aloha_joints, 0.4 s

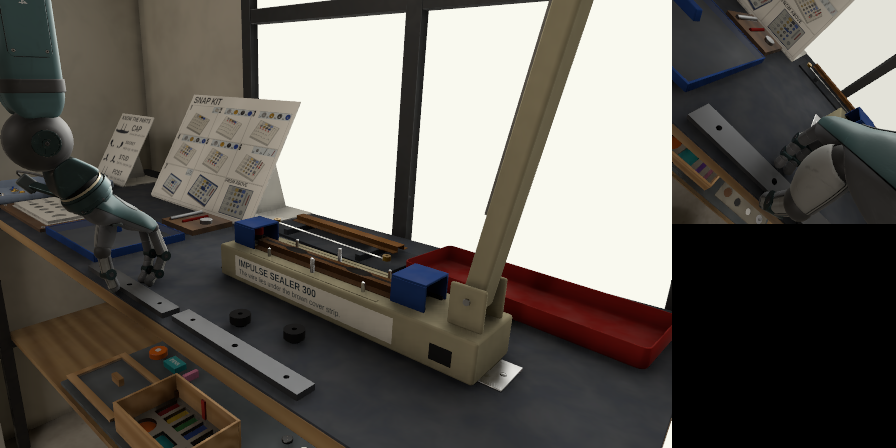R joints 94 38 140 -32 -5, 45 -383 16, -5 7 -100, 1 -100 -7, 32, tips 15 22 125, 21 68 125, 5 70 125. Torso joints 700. Base. Camera -628 -82 310, 63 -72 -28, -74 -67 3
[1.641, 0.671, 2.451, -0.561, -0.094, 0.34, 0.015, 0.022, 0.125, 0.021, 0.068, 0.125, 0.005, 0.070, 0.125, 0.700, 0.000, 0.000, 0.000]

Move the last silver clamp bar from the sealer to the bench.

[1.641, 0.635, 2.464, -0.536, -0.094, 0.37, 0.015, 0.022, 0.125, 0.021, 0.075, 0.126, 0.005, 0.072, 0.125, 0.700, 0.000, 0.000, 0.000]
